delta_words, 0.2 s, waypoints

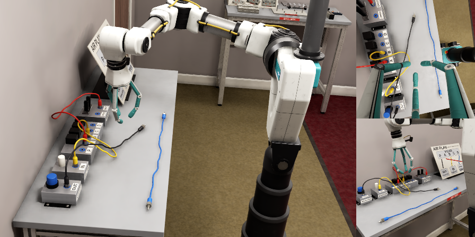R -137 708 1306, 8 98 20, 73 8 -67, 33, tips 0 -23 199, 20 12 199, -20 11 199. Base. Camera 894, 3 47 88, 100 -7 0

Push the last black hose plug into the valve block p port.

R right 21 down 25 away 73 tipaway 3 ccw 6 tipright 3 open 1t500499500i500500500m500500500 B500500500
